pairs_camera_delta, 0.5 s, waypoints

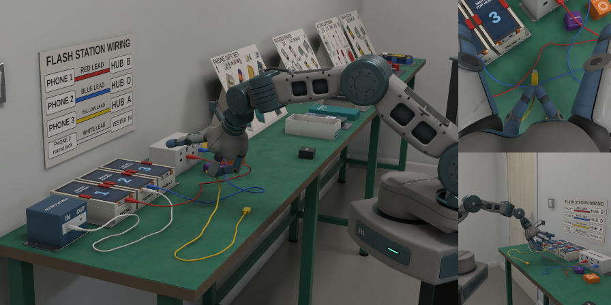R -39 44 1742, -30 65 70, 90 43 -1, 117, tips 0 -126 136, 128 0 134, 0 9 153, -9 0 153. Base. Camera 645, 3 -96 -29

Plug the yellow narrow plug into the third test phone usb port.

position x=-50 y=+2 z=+54 rotation rx=-2.7 ry=-29.9 rz=-12.2 grip=-15 thumb thumb_x=+0 thumb_y=+1 thumb_z=+0 index index_x=+0 index_y=+0 index_z=+0 middle middle_x=+0 middle_y=-10 middle_z=-6 ring ring_x=+9 ring_y=+1 ring_z=-5 | base forward=+0 left=+0 turn_left=+0.0
